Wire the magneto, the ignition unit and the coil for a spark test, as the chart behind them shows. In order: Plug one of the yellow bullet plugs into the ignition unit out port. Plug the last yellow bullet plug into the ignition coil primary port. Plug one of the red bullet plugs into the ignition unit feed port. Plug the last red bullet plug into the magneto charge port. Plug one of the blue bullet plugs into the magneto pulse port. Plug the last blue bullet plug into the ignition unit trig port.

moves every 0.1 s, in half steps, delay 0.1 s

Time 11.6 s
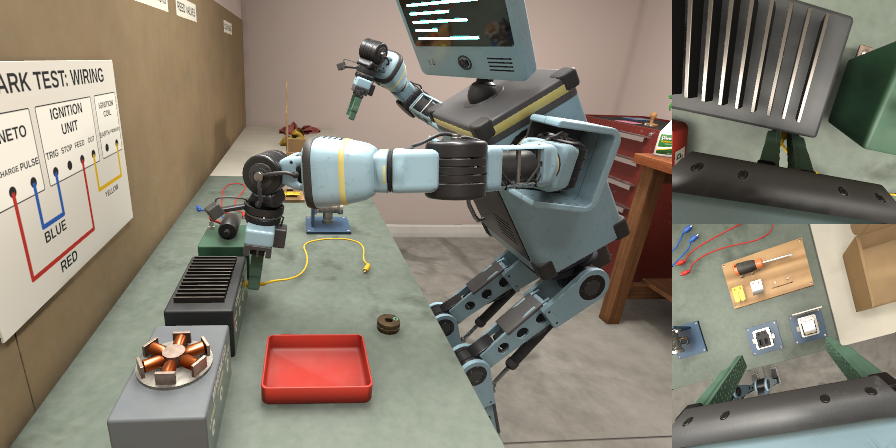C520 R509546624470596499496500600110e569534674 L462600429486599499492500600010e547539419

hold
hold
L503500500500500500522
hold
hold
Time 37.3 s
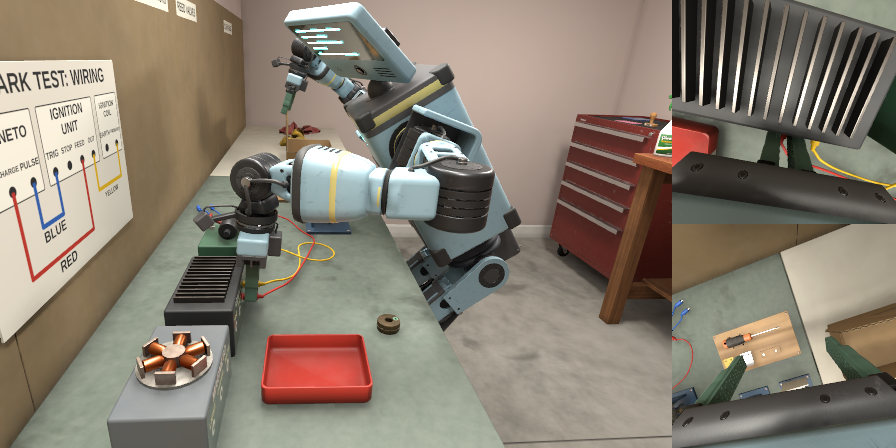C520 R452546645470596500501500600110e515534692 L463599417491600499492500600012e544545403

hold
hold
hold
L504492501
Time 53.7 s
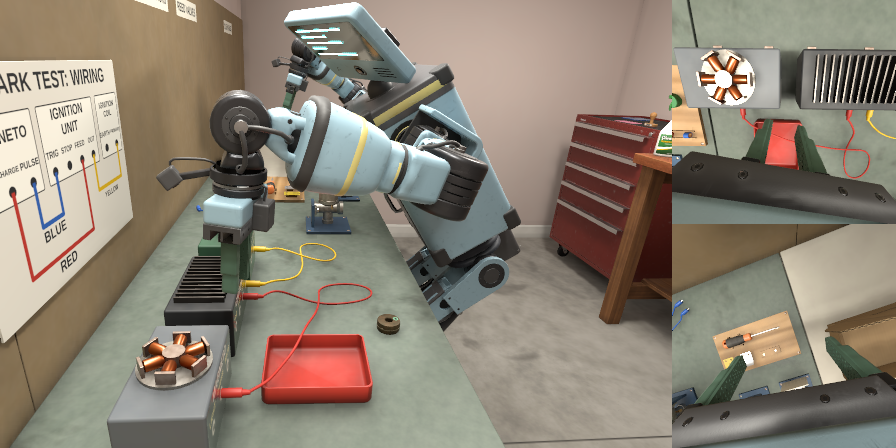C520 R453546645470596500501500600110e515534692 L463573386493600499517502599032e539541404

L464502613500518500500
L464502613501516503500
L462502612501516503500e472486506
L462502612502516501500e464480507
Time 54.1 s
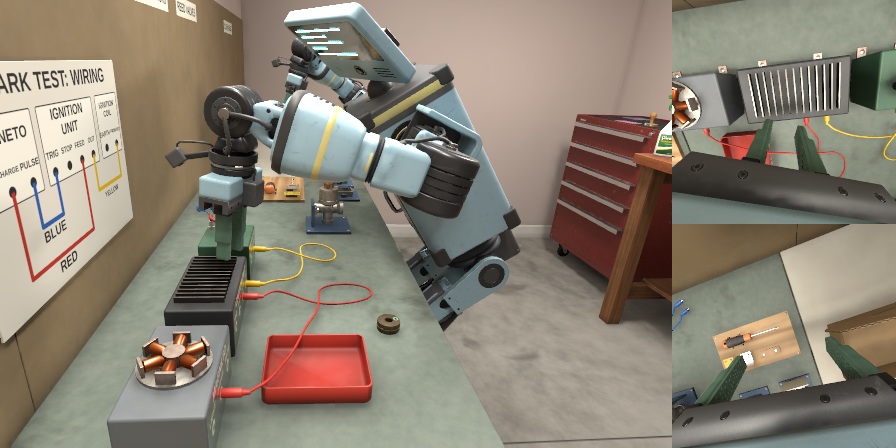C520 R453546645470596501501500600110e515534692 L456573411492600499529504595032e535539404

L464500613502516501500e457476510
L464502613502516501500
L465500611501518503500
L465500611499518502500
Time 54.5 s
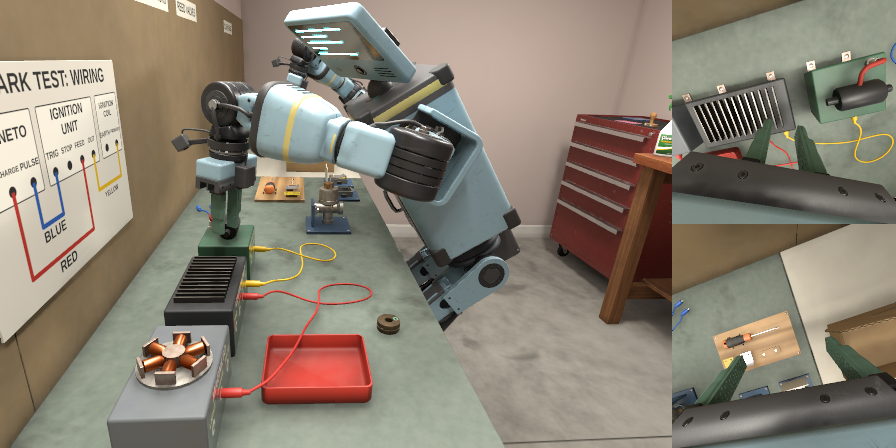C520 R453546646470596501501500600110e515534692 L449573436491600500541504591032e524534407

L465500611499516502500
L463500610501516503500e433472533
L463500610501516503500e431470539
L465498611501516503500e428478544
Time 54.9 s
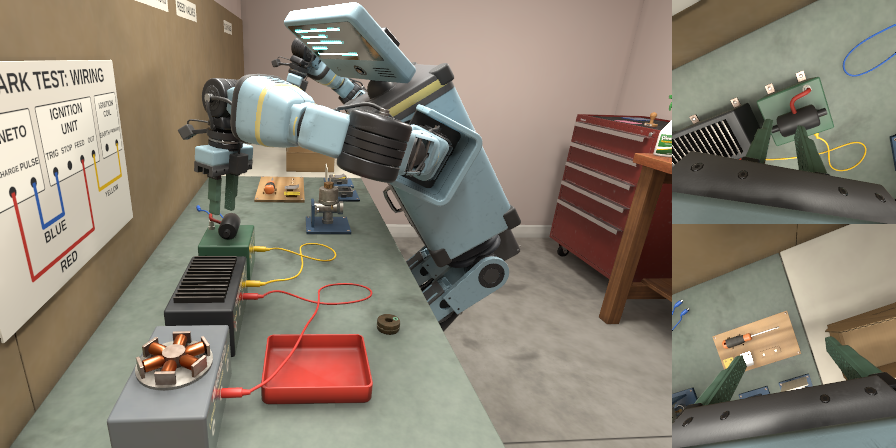C520 R453546645470596501501500600110e515534692 L441573461489599500552506585032e509528415

L465500611501516503500e429478549
L465500611502516501500
L466500609502516501500
L466500609501518503500
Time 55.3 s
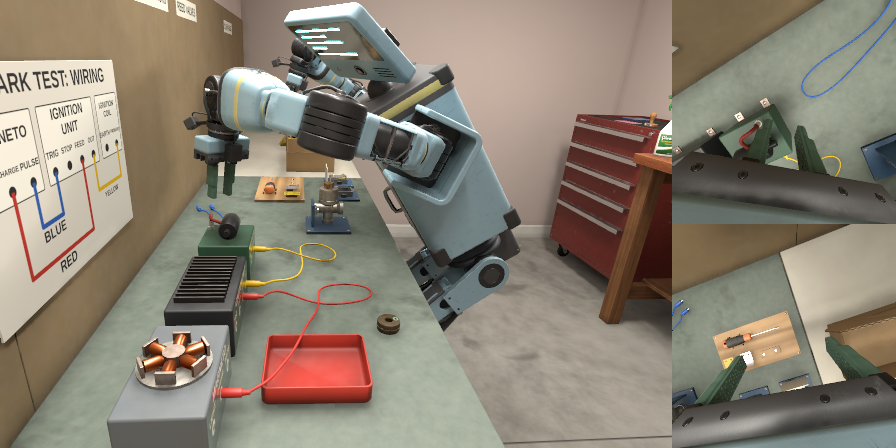C520 R453546646470596501501500600110e515534692 L434573485489599502562506578032e493524427

L465500611501518503500e436482575
L465500611501516503500
L465498611501516503500
L466500609501516503500
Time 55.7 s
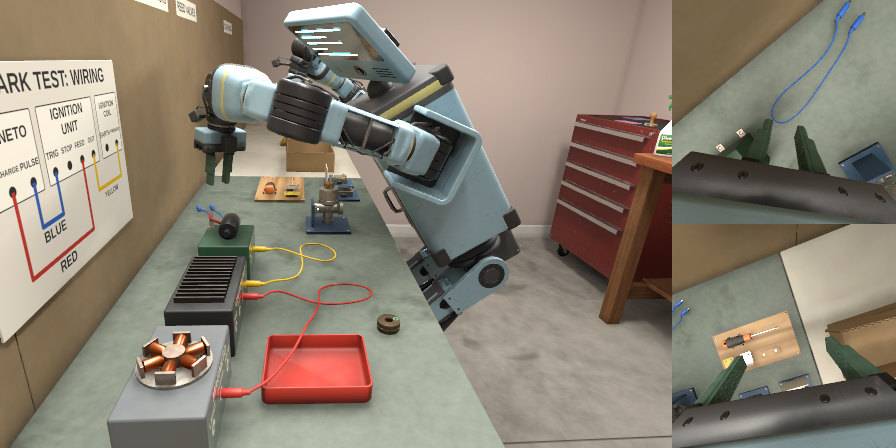C520 R453546646470596501501500600110e515534692 L427573510487599503572507569032e479522445

L466500609501516503500e453498593
L466500609501516503500e458498600
L467502612501518503500e465500604
L466510609501518503500
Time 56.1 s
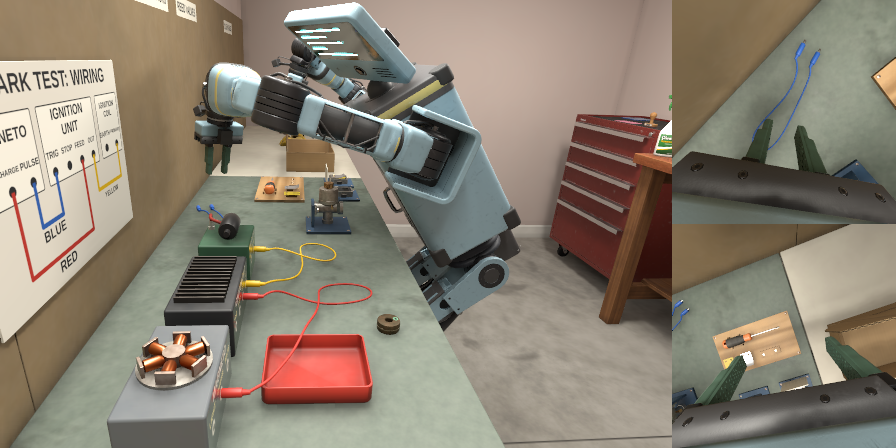C520 R453546646470596501501500600110e515534692 L420573535487599505580508559032e470522467

L466528599501518503500
L466554585501520503500
L470574567502520504500
L476582540502516504500e490542541
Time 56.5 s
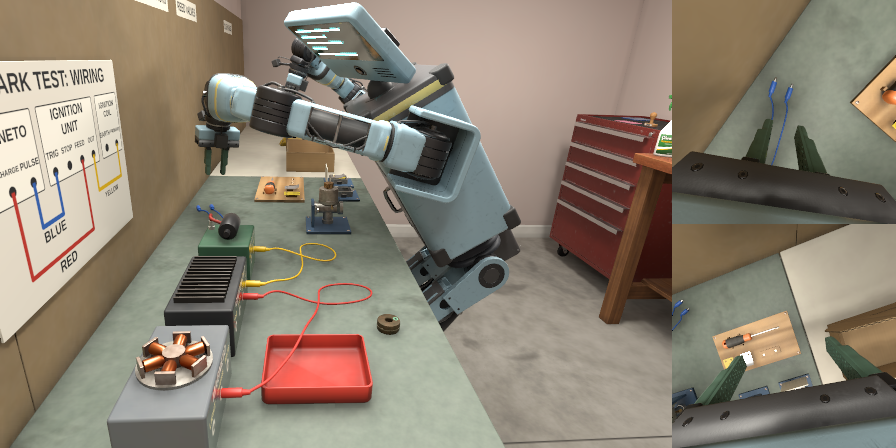C520 R453546646470596501501500600110e515534692 L413584554486599507588509547032e465530487

L483576518501512503500e495538518
L489554505501508503500
L496530499
L498510499
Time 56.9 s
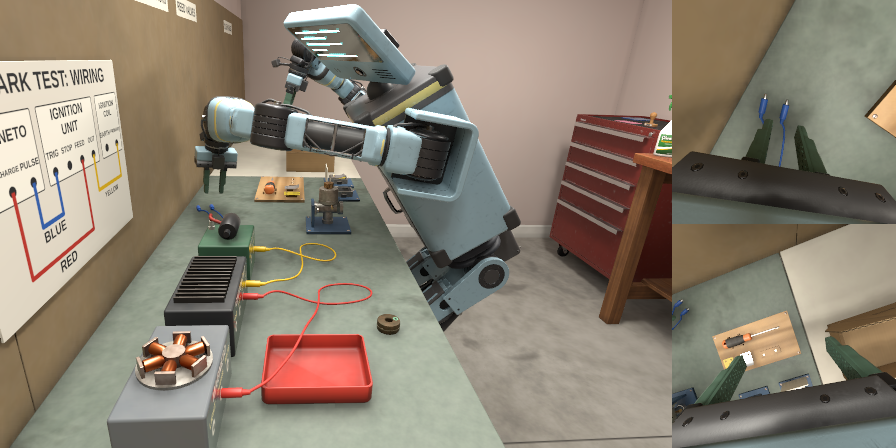C520 R452546646470596500501500600110e515535692 L410596557485599509590510541032e464536490

hold
hold
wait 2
Re506490502 L496512502500502500500
L495526504500504500500
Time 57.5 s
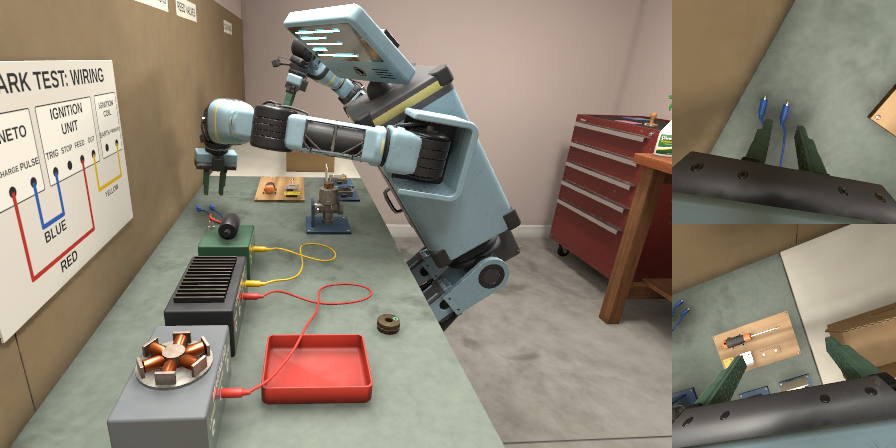C520 R453546646470596500501500600110e515534692 L410596557485598509591510541032e464537490

L493542507500506500500
L490552508498506499500
L491542506
L495530504
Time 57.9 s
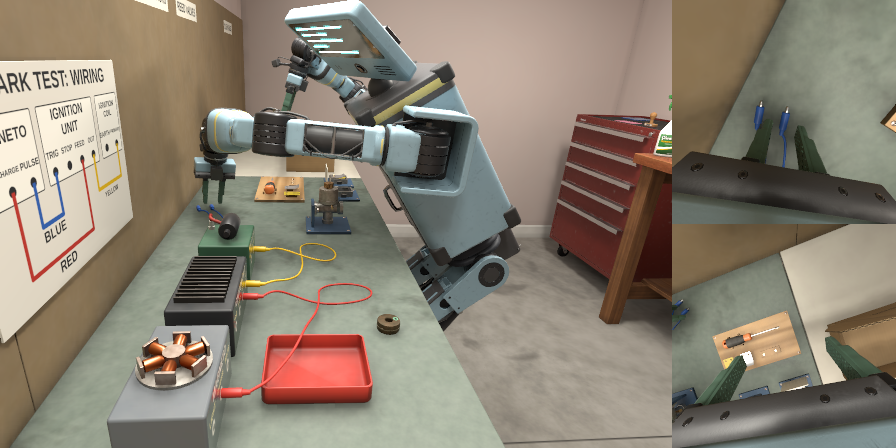C520 R452546646470596500501500600110e515533692 L408605558486599509592510538032e464543494

L497516501
hold
hold
L500506500499500502468
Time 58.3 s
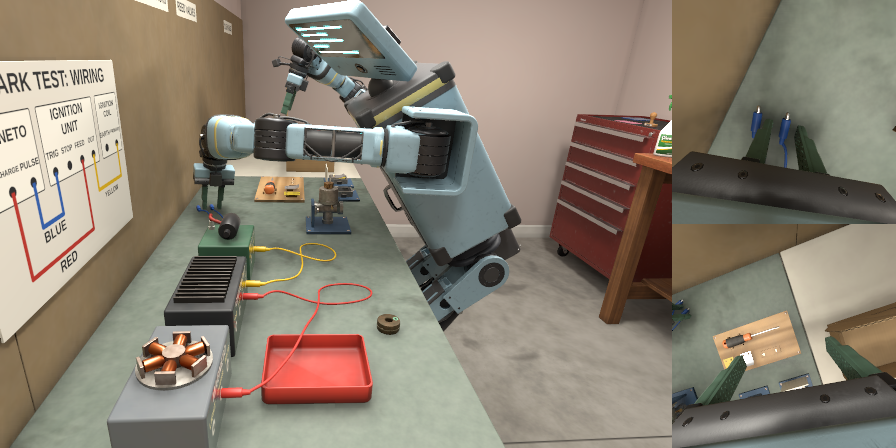C520 R453546645470595500501500600110e515533692 L408608559486599509592510538032e464544494

hold
hold
hold
hold
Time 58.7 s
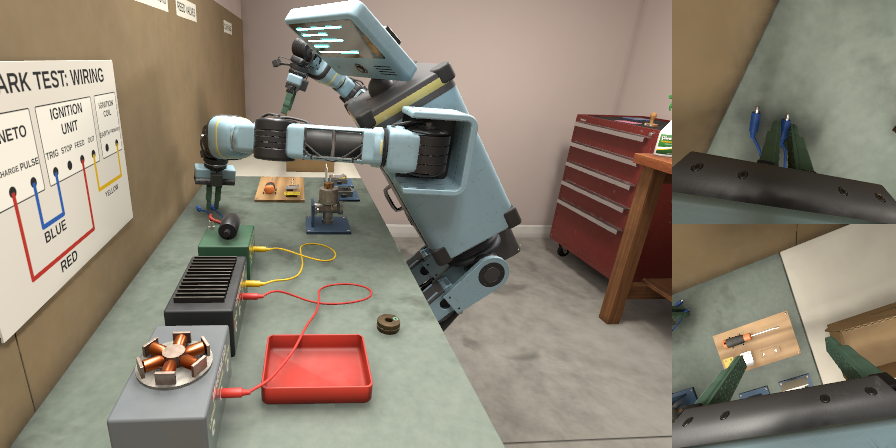C520 R453546646470596500501500600110e515533692 L408608559485599509592510537011e464544494

hold
R494504491500502500500 L501494498500498500500
R490510479498506499492 L502480497501494498500
R480520461497512498500 L506452494501490498500e502464489
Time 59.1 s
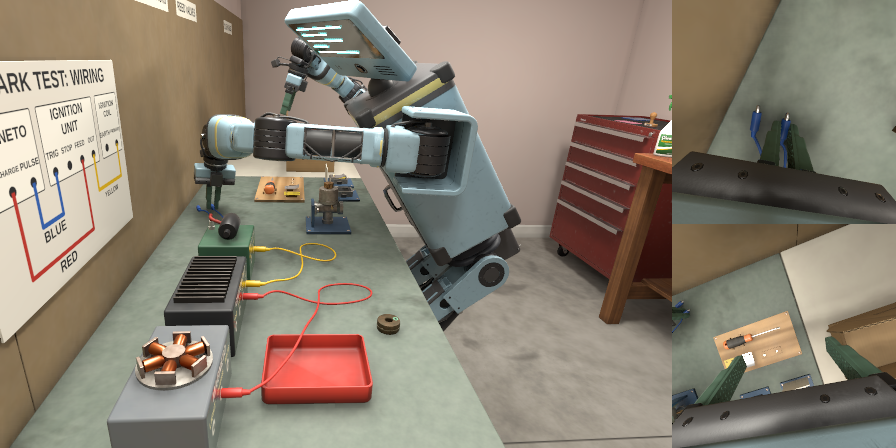C520 R451547643471596501503500600103e514533691 L408606559485599509591510539011e464543493

R471528445495520497491e453486481 L511430491501484498500
R464534428493524496500e438486474 L513416480501478498500
R457540416492528494491e429484465 L514410464502472497500
R455540413491530496500e426480456 L511414440502468497500
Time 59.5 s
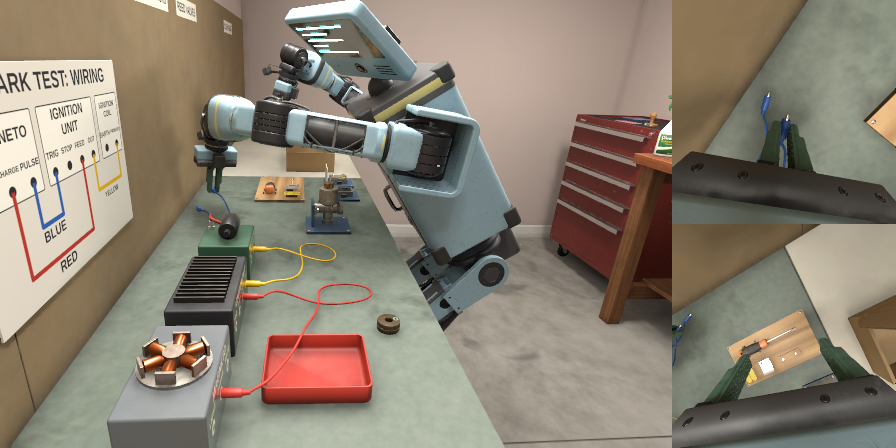C520 R444554629474597501521505598085e501529685 L411589554485599507584509554011e465531487

R455542413491528496492e430482454 L511432421502468497500
R455542413491528496500 L509450406502468497500
R455544413489530498491 L506466396502468497500
R454542410489530498500 L504474395503470495500e523484417
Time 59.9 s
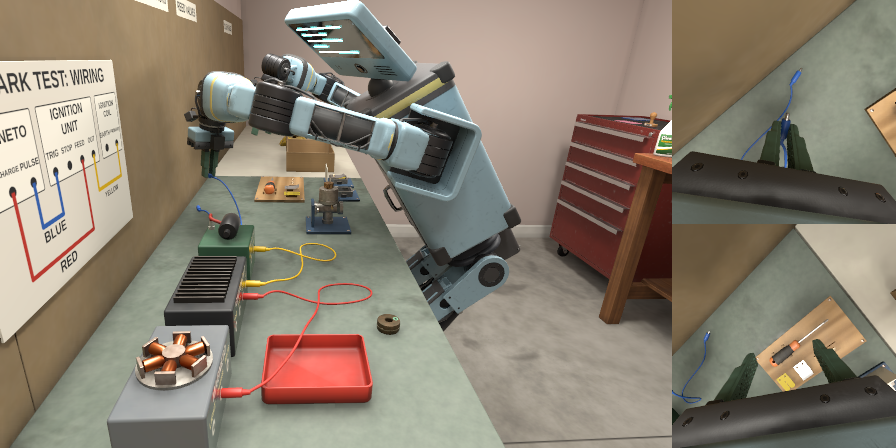C520 R434564609477597500543510590068e485526674 L413577534486599505568506573011e468524470

R453542412491528499492 L504476395502470497500e527482422
R455542413490528501500 L504476395502470497500e531488424
R455542413490528501492 L504478392502470497500e533492428
R455542413490528501500 L503478394502470497500e537490433
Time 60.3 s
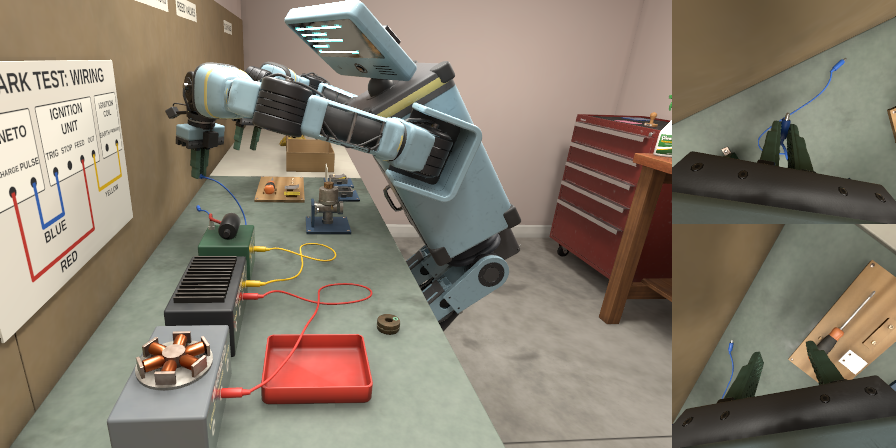C520 R423573590478598498561515577052e471527659 L413571510487599505550503587011e475521453

R453540412489530502491 L503480397503472499500
R452540413489530502500 L504480410503474499500
R453544414489528502493 L505484424501478498500
R451548418489528502500 L502488449501486498500
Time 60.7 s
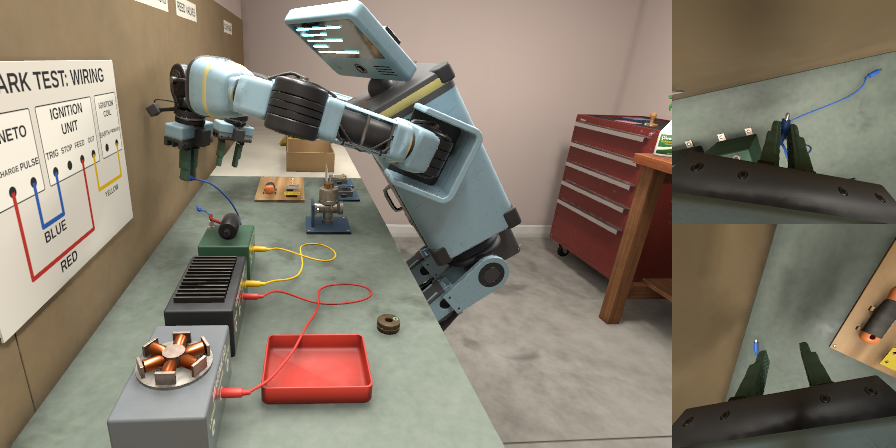C520 R413583570477597496577521560036e461531641 L414567490487599504531500595011e482521441

R452550423491528503496e474520423 L501492469500492500500
R459552439491526503500 L500496486500496500500
R468552457492522504500
R478542478495516504500
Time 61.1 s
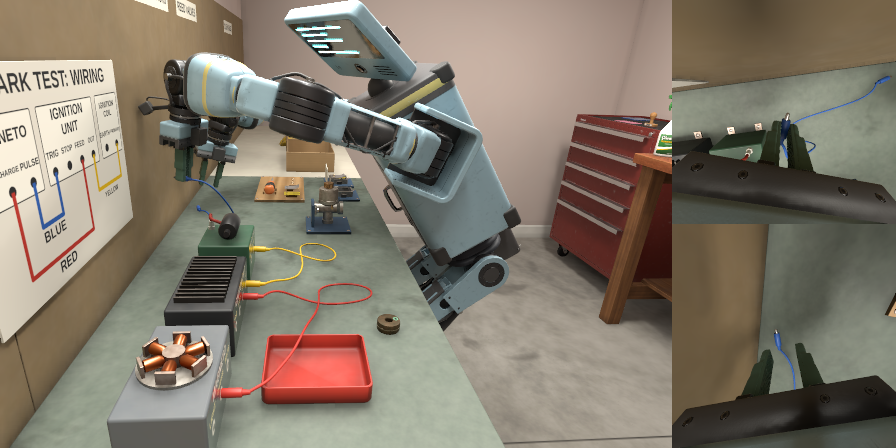C520 R404595556474596494587526543032e456537627 L414566486487599504528500596011e483521438

R487526491496510502500
R493512500
hold
hold
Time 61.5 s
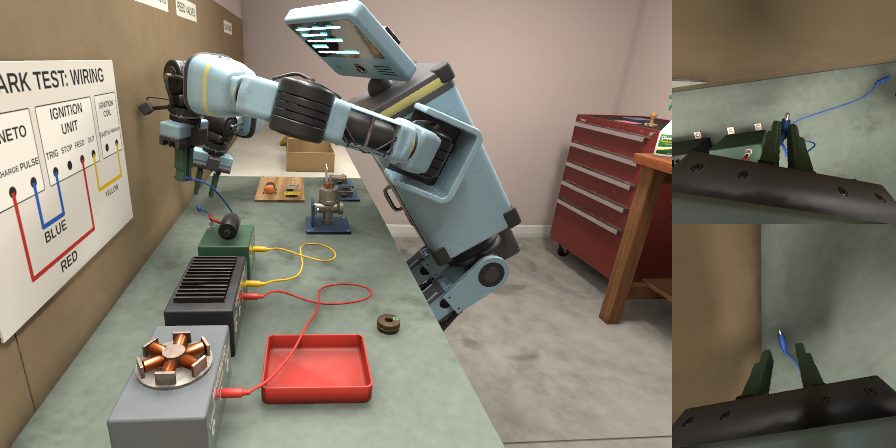C520 R402598555473596494588527538032e455539625 L414566486487599504528500596011e483521439

hold
R500500500500500500492
R499502497
R499506494502500501500
R498508492
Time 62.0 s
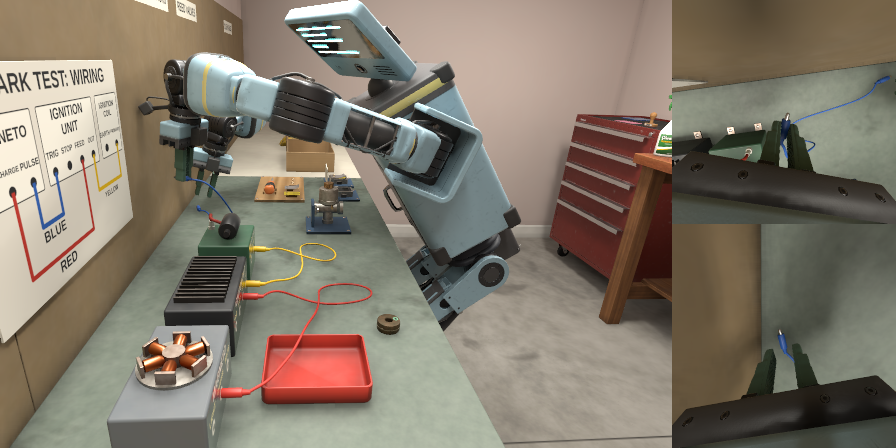C520 R402599555473596494588527538024e455539624 L414566486487599504528500596011e483521439

R498508492503500499500
R497508493
R499508494
R500508493502500501500
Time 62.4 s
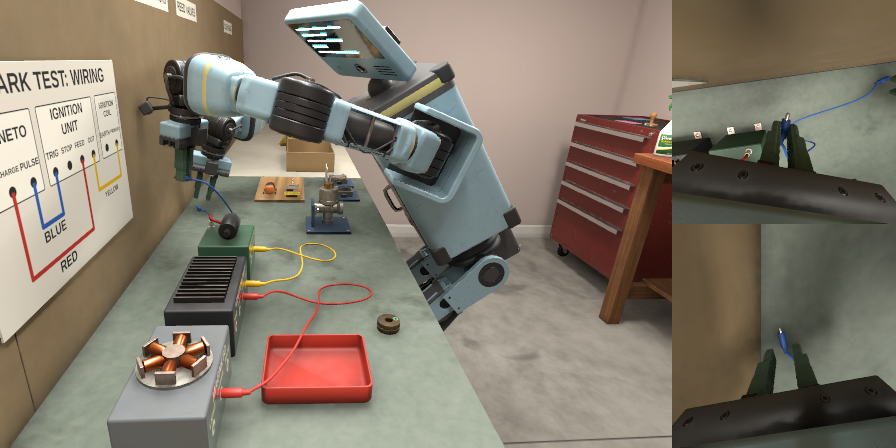C520 R402601553473596496588527539024e455540622 L414566486487599504528500596011e483521439

R498508492
R498508492503500499500
R497508493
R498508496
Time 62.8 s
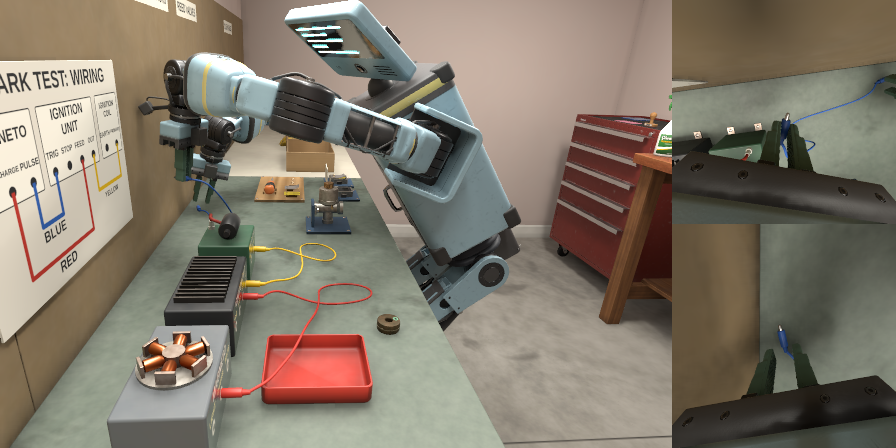C520 R401602551473596497588526539024e455541619 L414566486487599504528500596011e483521439

R497510501
R496510502
R495510504
R497510505
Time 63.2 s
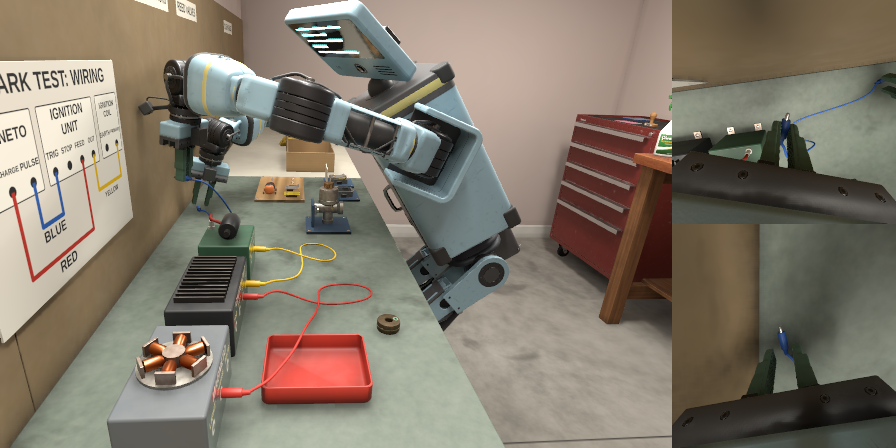C520 R400605552473596497588526539024e454542619 L414566486487599504528500596011e483521439

R497510505
R495510504
R495510504
R496510502
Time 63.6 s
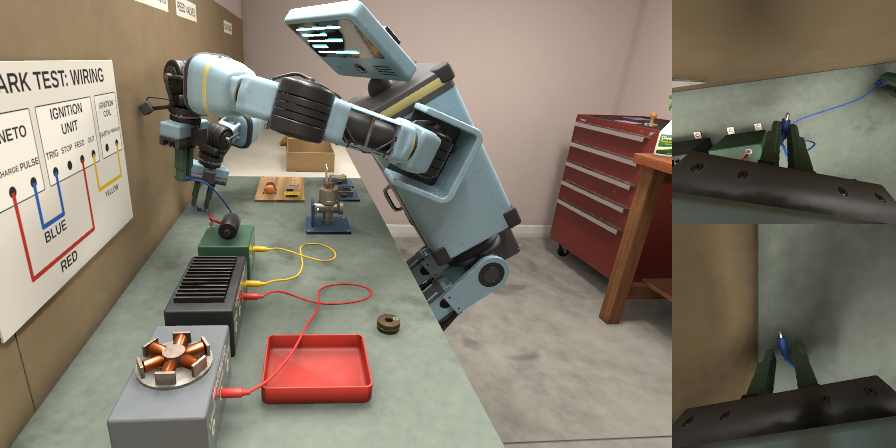C520 R399607553473596497588526539024e454543619 L414566486487599504528500596011e483521439

R495510504
R497510505
R497510505
R500500500
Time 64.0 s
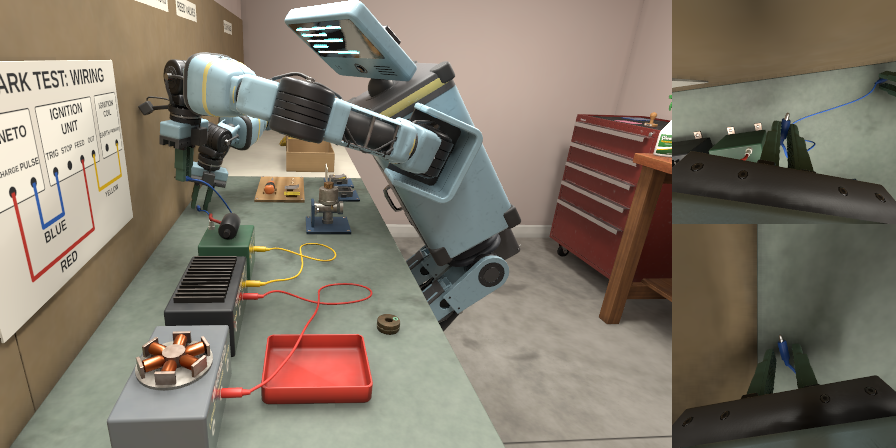C520 R399608553473596497588526539024e454544619 L414566486487599504528500596011e483521439

hold
hold
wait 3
R499502502
R499504502500500500476
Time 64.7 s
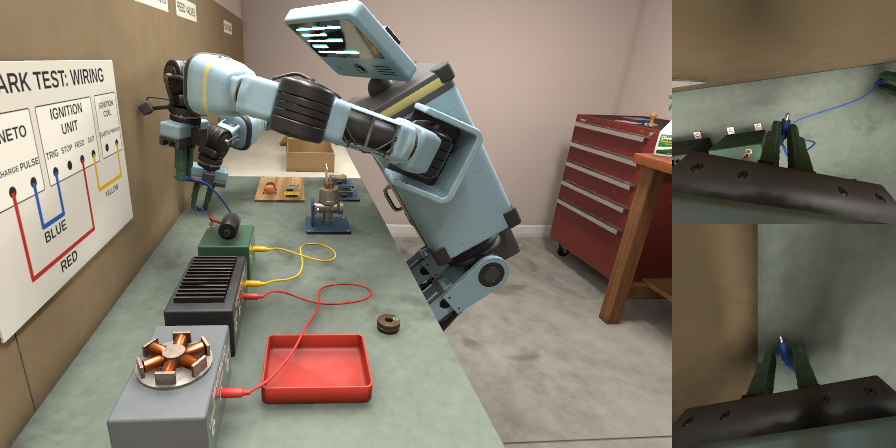C520 R399608553473596497588526539024e454544619 L414566486487599504528500596011e483521439

R499506502
R499504502
hold
hold
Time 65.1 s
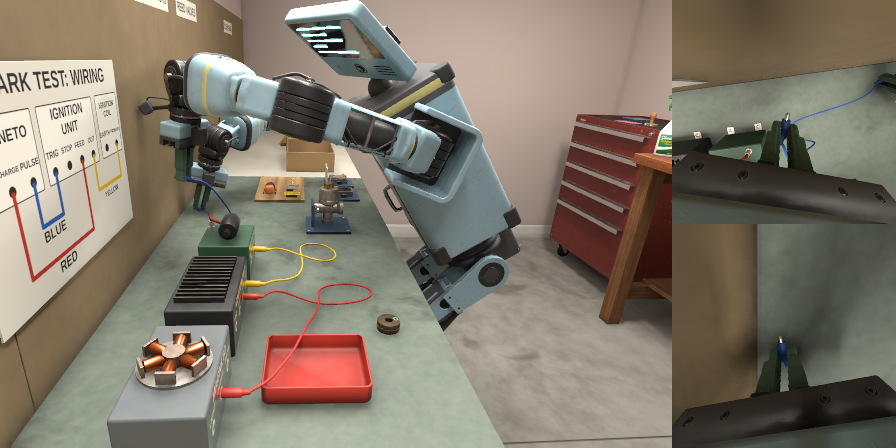C520 R399608553473596497588526539010e454544619 L414566486487599504528500596011e483521439

hold
R502492501501498498500 L509494501
R506476502501494498500 L522484503
R516450501501488498500 L542470506
R523428501502484497500 L561458509
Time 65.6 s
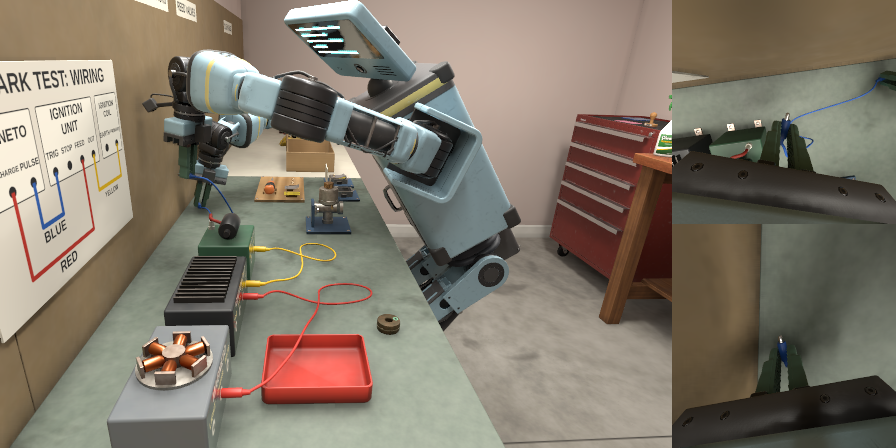C520 R400603554474596497586525544010e455541621 L419563487487599504528500596011e486519436

R528408504504480493500 L577446510
R535400509506476492500 L588438512e542468473
R543398519504472493500 L592436513e544464476
R550404530504470493500 L592436513e542468480
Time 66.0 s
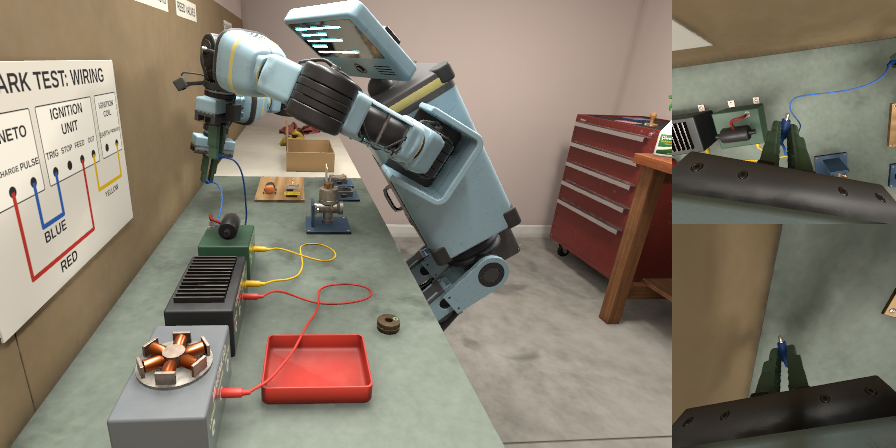C520 R408582556479598495578520559010e457531626 L437550489486599504528500596011e495513430

R553414542506470492500 L582444513
R557422555508470491500 L569454512
R561432564507470493500 L548468507
R564438571507472493500 L529480503
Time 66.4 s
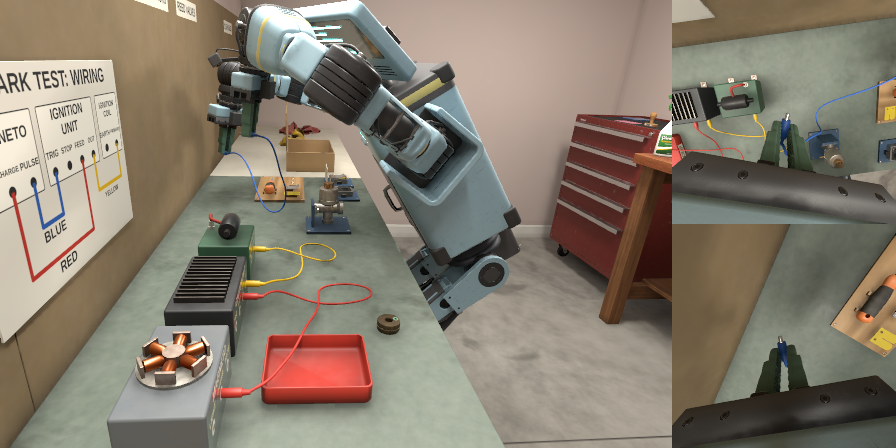C520 R421564567485599496563513577010e462523638 L453540491487599503528500596011e501509427

R564440573509472494500 L513490502
R564440573509470494500e537474560
R564442573509470494500e539474557
R564442571509472494500
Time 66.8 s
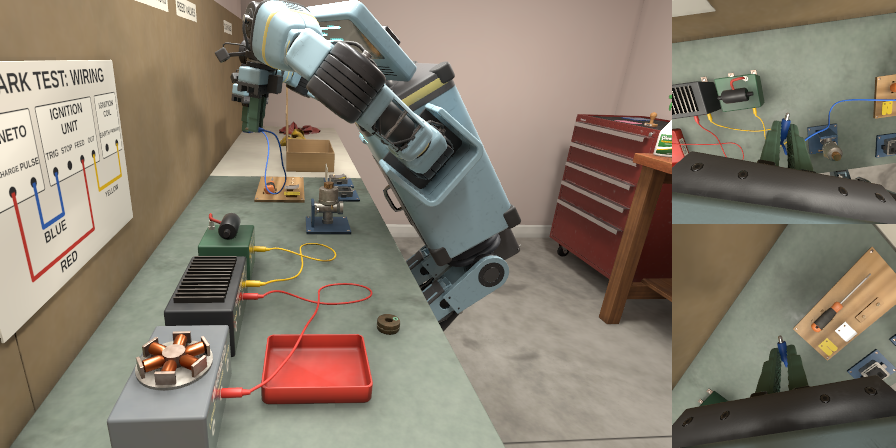C520 R435551583489599499544506589010e470517652 L454539491487599504528500596011e502508427

R556448563508474496500
R546456554508478496500
R532470538507484497500
R519482522504490498500
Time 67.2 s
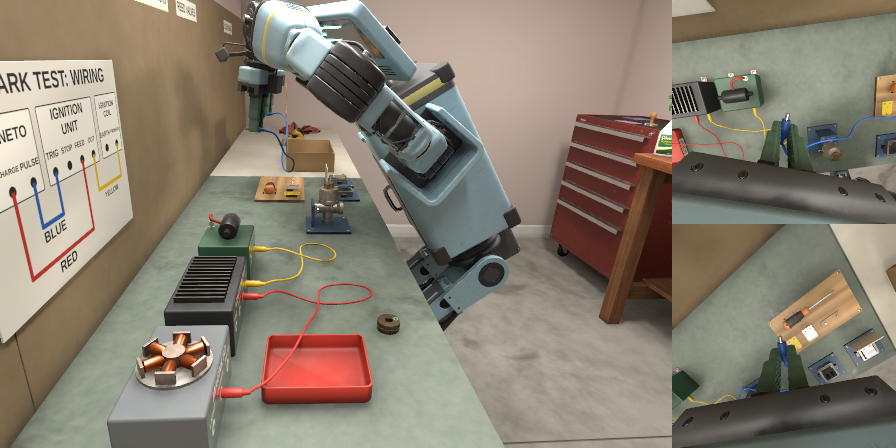C520 R445541595491600502529500596010e476515660 L454539491487599504528500596011e502508427

R509492511
hold
hold
hold
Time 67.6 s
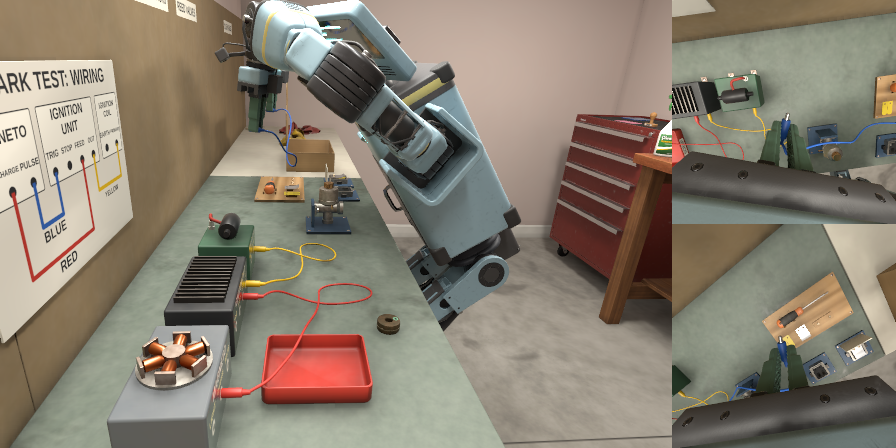C520 R447540596492600503527500596010e477515661 L454539491487599503528500596011e501508427

hold
B500502501
B500505502
B499508504
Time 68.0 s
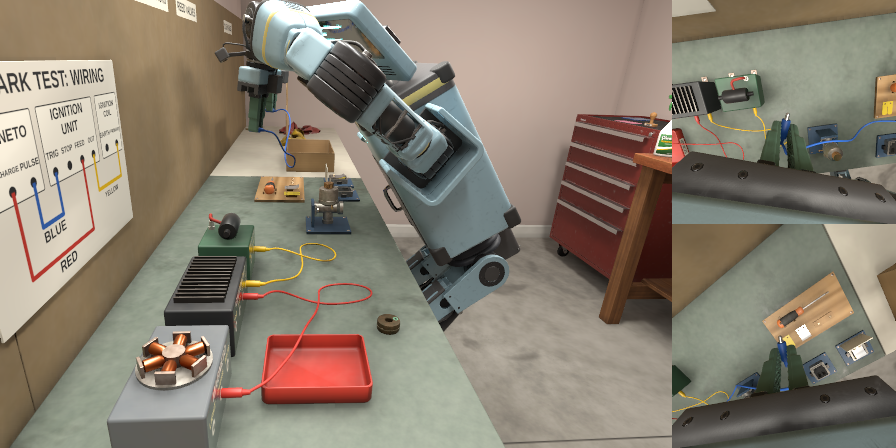C520 R447540595492600502527500596010e477515659 L455539490487599503527500596011e502508426

B499511506
B499515508
B499518509
B499520510
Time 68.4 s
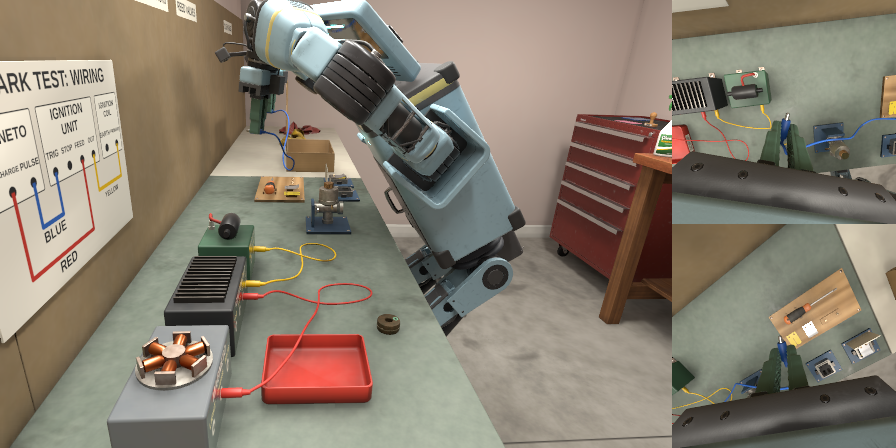C520 R447540586492600502525500597010e475515651 L457539481487599503525500597011e506508419

B499523511
B499526513
B498528514
B498530515
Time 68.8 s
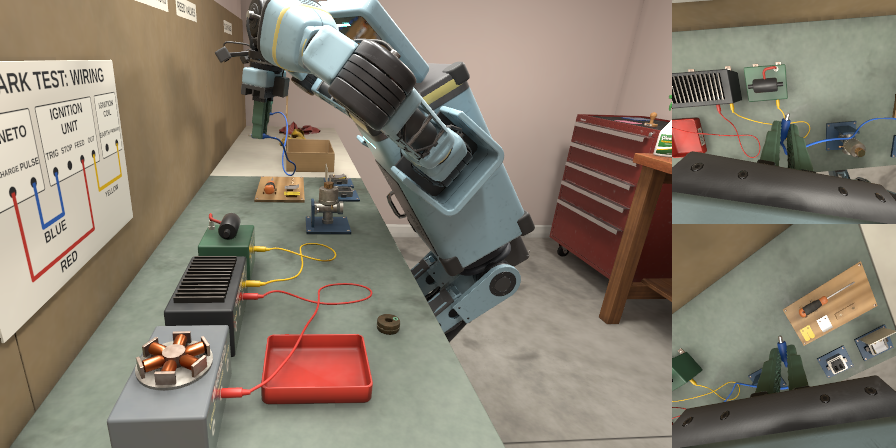C520 R447540570492600502521500598010e473515637 L461539466487599503521500598011e512508405

B498532516
B498533517
B497534518
B497536518
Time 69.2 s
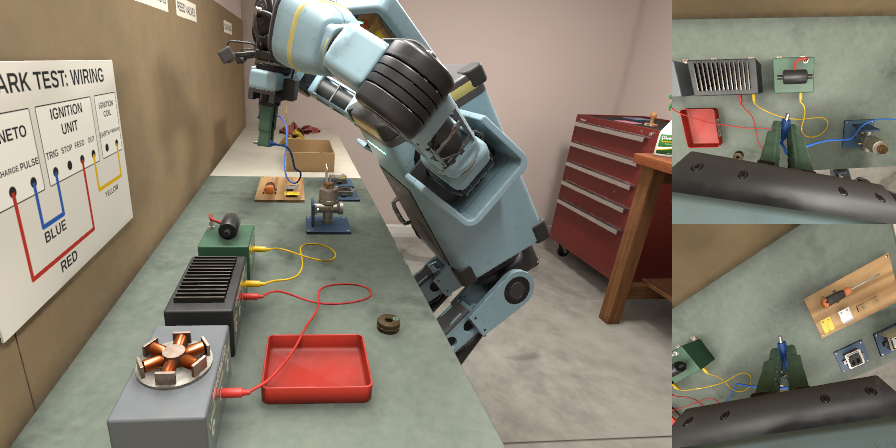C520 R448540550492600502516500599010e471515617 L468539446487599502516500599011e522508388

B498537518
B498538519
B497539520
B497539520
